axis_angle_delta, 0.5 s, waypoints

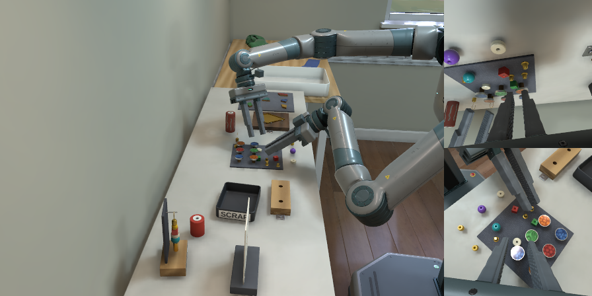R 706 -24 74, -30 37 -88, 78 63 0, 36. L 652 65 58, 78 -2 -62, -3 100 -6, 15. Base. Camera 575 1341 722, 16 -87 -46, -98 -19 1

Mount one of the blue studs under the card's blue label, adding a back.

right position: 0.5 -0.1 -1.2; rotation: 0.33 0.11 -0.94 3.5
left position: 0.5 -1.4 -0.6; rotation: 0.65 -0.12 0.75 5.6
